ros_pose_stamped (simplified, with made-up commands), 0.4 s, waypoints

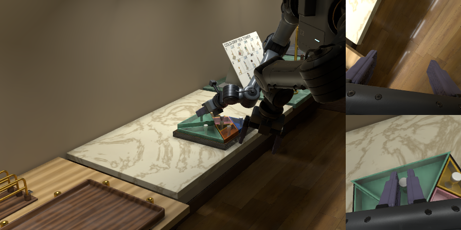R 389 -468 84, 54 -61 -58, -75 -66 0, 17. L 280 133 199, 15 -35 -93, -92 30 -26, 94. Base. Camera 591 1323 770, -4 -93 -36, -100 6 -4
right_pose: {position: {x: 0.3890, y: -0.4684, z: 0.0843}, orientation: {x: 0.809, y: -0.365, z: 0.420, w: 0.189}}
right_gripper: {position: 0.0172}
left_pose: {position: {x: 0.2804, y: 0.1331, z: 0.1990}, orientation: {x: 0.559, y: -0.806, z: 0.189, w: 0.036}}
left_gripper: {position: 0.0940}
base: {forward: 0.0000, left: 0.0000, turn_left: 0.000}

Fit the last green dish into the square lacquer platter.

right_pose: {position: {x: 0.3891, y: -0.4690, z: 0.0740}, orientation: {x: 0.809, y: -0.365, z: 0.420, w: 0.189}}
right_gripper: {position: 0.0000}
left_pose: {position: {x: 0.2806, y: 0.1329, z: 0.1991}, orientation: {x: 0.559, y: -0.806, z: 0.189, w: 0.036}}
base: {forward: 0.0003, left: 0.0004, turn_left: 0.000}
